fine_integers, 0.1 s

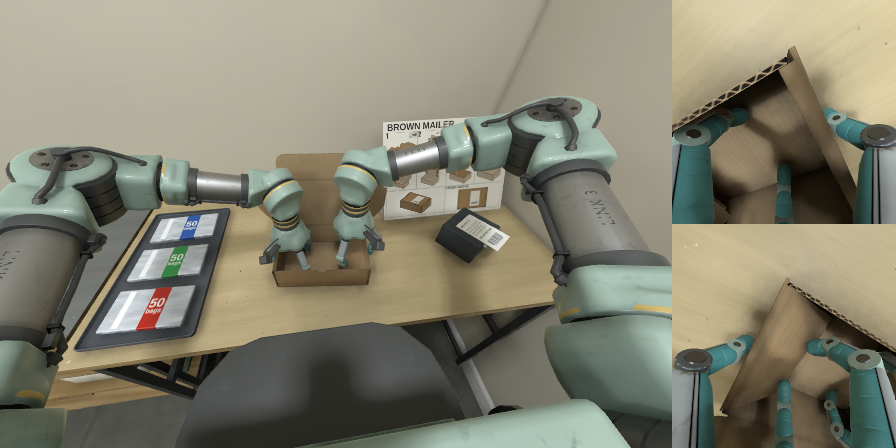R 461 -100 53, 1 0 -100, 12 99 0, 64, tips 0 -46 147, 32 18 145, -32 19 145. L 474 49 17, 0 -2 -100, 8 100 -2, 90, tips 0 53 146, 45 -27 146, -46 -27 146. Base. Camera 103 -11 529, 69 -9 -72, -13 -99 0
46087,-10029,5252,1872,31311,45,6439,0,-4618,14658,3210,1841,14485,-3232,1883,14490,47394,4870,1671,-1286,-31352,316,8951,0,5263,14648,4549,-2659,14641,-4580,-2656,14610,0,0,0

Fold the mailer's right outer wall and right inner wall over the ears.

46176,-10036,4808,1856,31348,36,4679,0,-3847,14570,2970,1686,14437,-2901,1670,14444,47346,4931,548,-1406,-31386,-7,8779,0,5239,14648,3962,-2548,14752,-4614,-3212,14755,2,17,4
